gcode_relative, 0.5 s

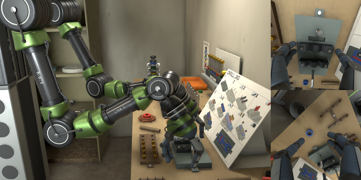R 517 -312 94, 0 0 -100, -82 57 0, 62, tips 0 -40 146, 12 39 147, -12 39 147. L 587 -77 54, 0 0 -100, 100 -2 0, 107, tips 0 63 145, 12 -61 147, -12 -61 147. Base. Camera 372 -987 531, 2 96 -29, 100 -3 -4

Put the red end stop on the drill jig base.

T1 G91 G1 X109.9 Y-12.8 Z-7.6 A0.1 B0.1 C6.1 S62.3
T2 G91 G1 X-27.2 Y96.5 Z28.9 A-0.1 B-0.2 C11.2 S121.2
T2 M100 (thumb) 0.0 3.0 0.0
T2 M100 (index) 0.0 -3.9 0.1
T2 M100 (middle) 0.0 -3.9 0.1
